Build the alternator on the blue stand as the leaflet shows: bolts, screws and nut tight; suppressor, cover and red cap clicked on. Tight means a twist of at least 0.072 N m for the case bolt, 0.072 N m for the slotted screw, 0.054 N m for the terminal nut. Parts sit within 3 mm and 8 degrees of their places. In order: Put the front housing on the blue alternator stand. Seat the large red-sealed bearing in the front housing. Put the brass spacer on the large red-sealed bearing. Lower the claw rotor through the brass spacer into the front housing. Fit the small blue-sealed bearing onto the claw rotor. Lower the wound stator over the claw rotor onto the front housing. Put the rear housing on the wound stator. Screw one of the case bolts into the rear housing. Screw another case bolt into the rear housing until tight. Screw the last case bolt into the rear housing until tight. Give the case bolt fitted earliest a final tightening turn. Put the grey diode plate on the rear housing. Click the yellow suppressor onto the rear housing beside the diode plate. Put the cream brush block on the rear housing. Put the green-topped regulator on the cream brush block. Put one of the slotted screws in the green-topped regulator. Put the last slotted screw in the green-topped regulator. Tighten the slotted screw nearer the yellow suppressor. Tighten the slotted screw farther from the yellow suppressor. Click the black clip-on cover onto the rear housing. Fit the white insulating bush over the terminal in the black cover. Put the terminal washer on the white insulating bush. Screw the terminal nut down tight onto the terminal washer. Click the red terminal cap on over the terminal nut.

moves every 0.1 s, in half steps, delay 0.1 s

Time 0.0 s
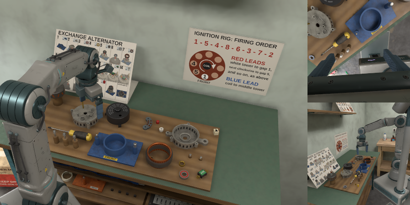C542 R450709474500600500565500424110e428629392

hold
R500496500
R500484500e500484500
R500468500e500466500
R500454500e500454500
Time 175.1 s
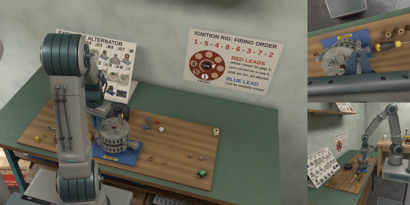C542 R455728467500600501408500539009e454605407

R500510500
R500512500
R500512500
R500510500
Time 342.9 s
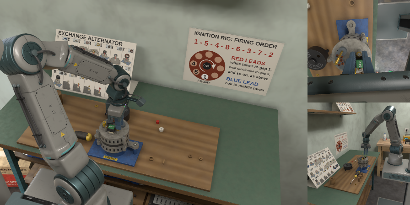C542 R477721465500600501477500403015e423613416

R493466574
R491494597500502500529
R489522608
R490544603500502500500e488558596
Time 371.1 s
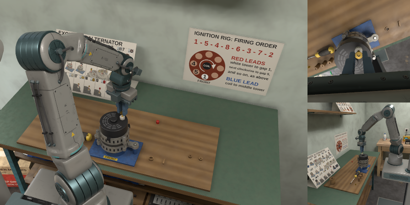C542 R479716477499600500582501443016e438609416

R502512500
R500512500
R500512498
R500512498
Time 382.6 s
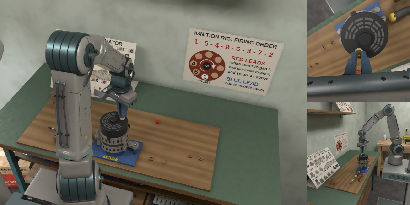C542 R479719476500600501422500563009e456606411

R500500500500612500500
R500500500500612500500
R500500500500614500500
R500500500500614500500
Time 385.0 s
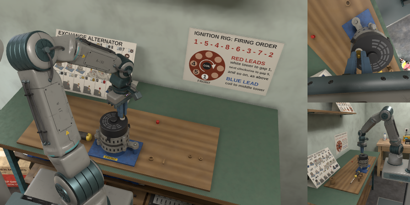C542 R479719476500600500428500431009e429613422

R502498500500614498500
R502498500500606498500
R502498501501568498500
hold
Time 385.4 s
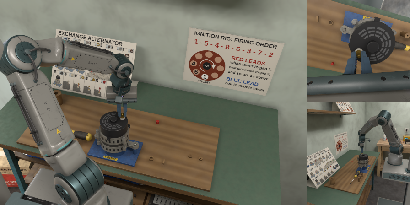C542 R479719477500600500400500500009e416622429

R502498501500504500500
hold
hold
R502498500502536500500
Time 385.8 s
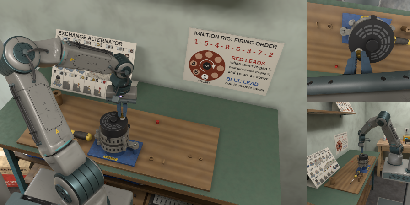C542 R479719477500600500400500505009e415623430

R502498500502574500500
R500498500500592498500
R500496500500588498500
R500496500500556500500
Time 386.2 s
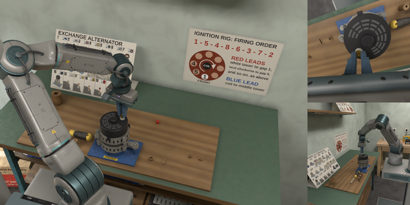C542 R479719477500600500415500552009e409629433

R502496500500522500500
hold
hold
R500500500
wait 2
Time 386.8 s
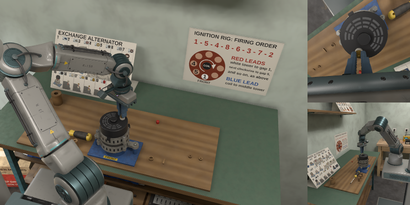C542 R479719477500600500425500566009e406633436

hold
R500500500500500500510
hold
hold
hold
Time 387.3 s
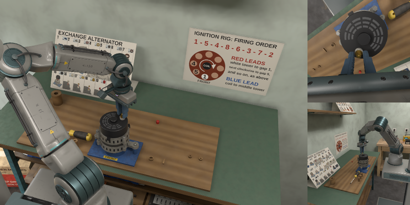C542 R479719477500600500425500566019e406633436

R500500500500498500500
R500498500500464500500
R502498500500422500500
R502498500500396500500
R502498500500388500500
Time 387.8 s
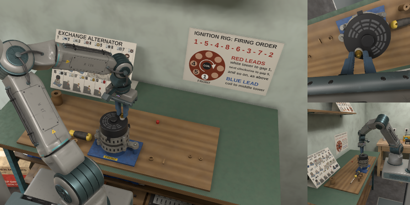C542 R479719477500600500407500536019e409629433

R500498500500386500500
R500498500500388500500
R500500500500388500500
R500500500500388500500
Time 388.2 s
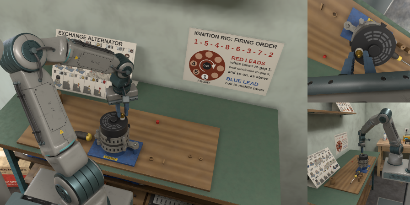C542 R479719477500600501409500458019e421618426

R500500500500388500500
R500500500500388500500
R500500500500388500500e546480478
R500500500498388500500
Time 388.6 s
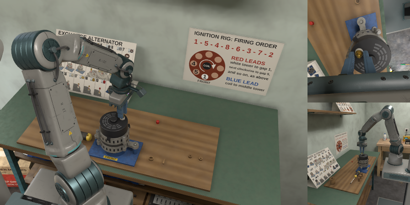C542 R479719477499600501468501405019e434611420

R500500500498388499500
R500500500500388500500
R500500498500388500500
R500500500500388500500
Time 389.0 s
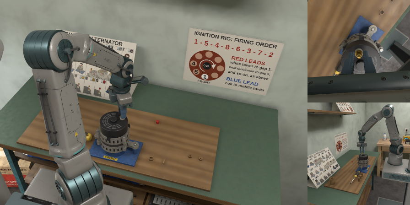C542 R479719477500600500546501411019e442608416

R500500500500386500500e521496493
R500500500500386500500
R500500500500388500500
R502498500498388500500
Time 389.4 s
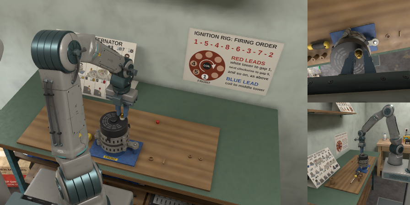C542 R479719477500600501596500472019e447607414

R500500500498388500500
R500500500500388500500
R500500500500388500500
R500500500500388500500
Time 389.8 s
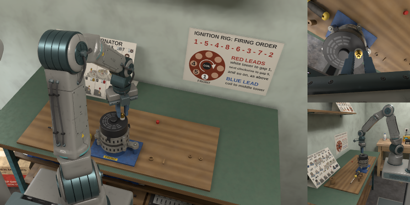C542 R479719477500600500587500549019e452606413

R500500500500386500500
R500500500500390500500e505498497
R500500500500424500500
R500500500500466500500
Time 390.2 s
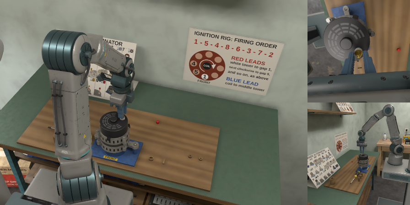C542 R479719477500600500527500596019e454606413

hold
R502500500500500500481
R500500500
hold
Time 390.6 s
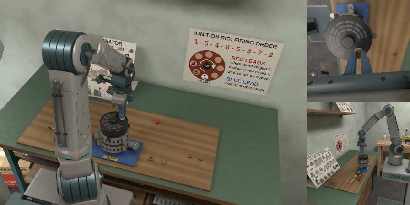C542 R479719476500600500520500598009e454606413

hold
R500500500502502500500
R500500500502534500500
R500500500500576500500
R500500500500600500500
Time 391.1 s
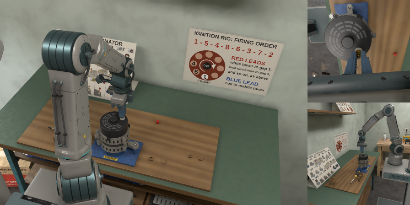C542 R479719476500600501528499596009e454606412

R500500502500606500500
R500500502500608500500
R500500502500608500500e481502507
R500500502502608500500
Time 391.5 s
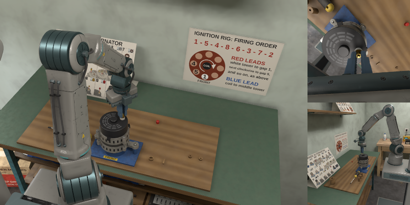C542 R479719476500600500586500552009e452606413

R500500502502608500500
R500500502500606500500
R500500502500606500500
R500500502502608500500e477504508
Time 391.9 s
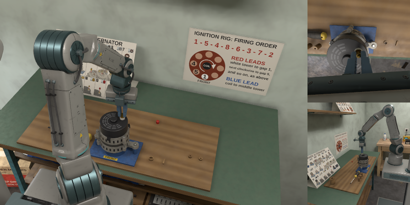C542 R479719476500600500598500478009e449607414

R500500502502608500500
R502500501500608500500
R502500501500606500500
R502500501502608500500e466510512
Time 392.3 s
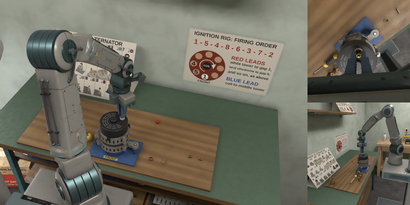C542 R479719476499600500555500416009e444608416

R502500501501608498500
R502500501500608498500
R502498501500606500500
R502498500502606500500
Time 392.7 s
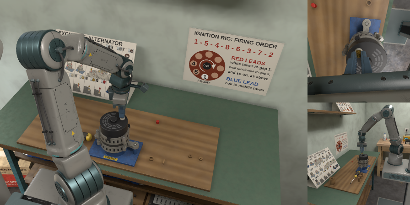C542 R479719477500600500482500402009e436610419

R502498500502608500500e444526524
R502498500500608500500
R502498500500608498500
R502498500500606498500
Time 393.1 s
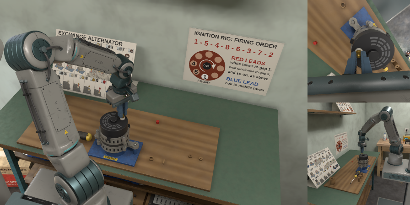C542 R479719477499600501419500442009e426615424

R502498500500606500500
R502498500500608500500
R502498500500608498500
R502498500500606498500
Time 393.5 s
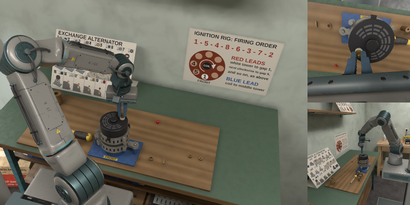C542 R479719477499600500401499515009e415624430

R500498500500604500500
R500498500500572500500
R500498500500532498500
hold
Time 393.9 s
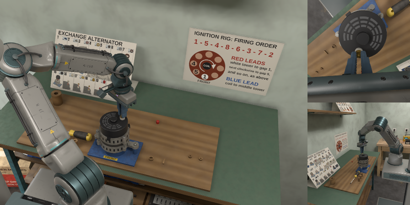C542 R479720477500600500432500574009e406634436

hold
R500498500500500500510
hold
R500498498500496500500
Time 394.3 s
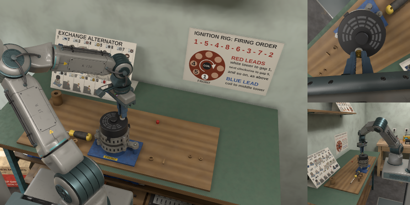C542 R479719477500600500435500576019e405634437

R500500498500462500500
R502500500500420500500
R502500500500396500500
R502500500500388500500
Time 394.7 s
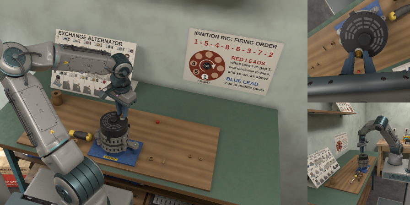C542 R479719477500600500417500556019e408630434

R500500500500388500500
R500500500500388500500
R500500500498388500500
R500500500498388500500
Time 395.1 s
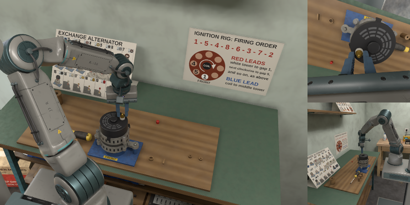C542 R479719477500600501402500479019e420619427

R500500500500388500500
R500500500500388500500e553472471
R500498500500386500500
R500500500500388500500
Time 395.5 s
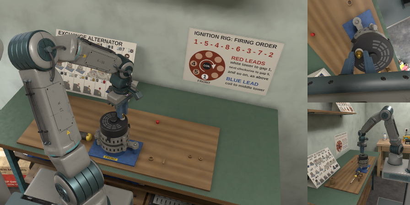C542 R479719476500600501447500415019e432612421

R500500500500388500500
R500500500498388500500e536488487
R500498500498388500500
R500500500500388500500
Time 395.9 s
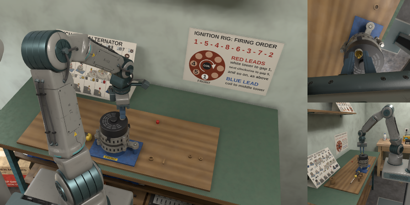C542 R479719477500600500525500403019e441608417

R502500500500388500500
R500500500500388500500e519496493
R498500500500388500500
R498500499500386500500
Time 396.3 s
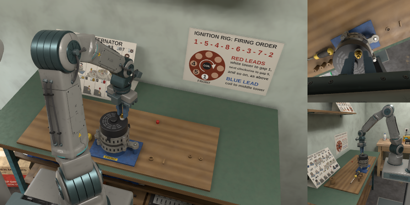C542 R479719477500600500587500450019e447607415

R502500500500388500500
R502500500500388500500
R500500500500388500500
R500500500500386500500
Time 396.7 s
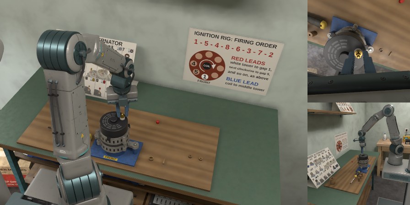C542 R479719477500600500596500528019e451606413

R500500500500386498500
R500500500500390498500e504500499
R500500500500424500500
R500500500500466500500
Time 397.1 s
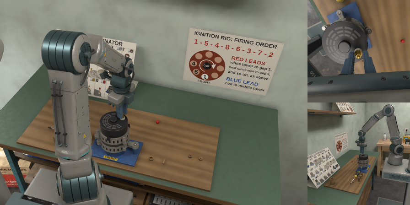C542 R479719477500600500546500589019e454606413

hold
R500500500500500500481
hold
hold
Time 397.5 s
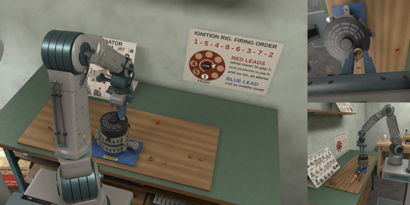C542 R479719477500600500532500595009e454606413

hold
R500500500500504500500
R500500500500538500500
R500500500500580500500
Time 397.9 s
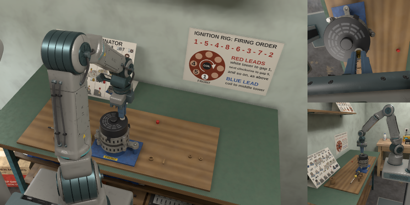C542 R479719476500600500535500594009e454606413

R500500500500604500500
R500500500500612500500
R500500500500614500500
R500500500500612500500
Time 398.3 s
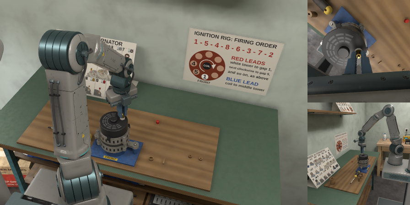C542 R479719476500600500589500545009e452606413

R500500500500612500500e481504507
R500500500502614500500
R500500500502614500500
R500500500500612500500e478504510
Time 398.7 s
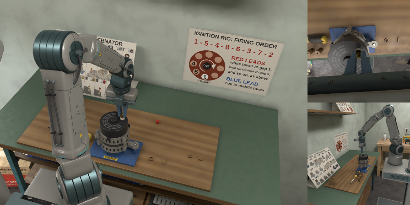C542 R479719476500600500594500467009e449607414

R500500500500612500500
R500500500500612500500
R500500500502612500500e468508512
R500498500502614500500
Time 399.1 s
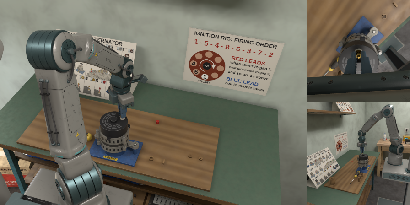C542 R479719476499600500542500409009e444608416

R500498500500614500500
R502498500500612500500
R502498500500612500500e448520523
R502498500501612498500
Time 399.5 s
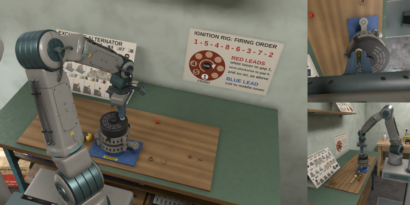C542 R479720476499600500464500407009e436610419

R500498500501612498500
R502498500500612500500
R502498500500614500500
R500498500500614500500
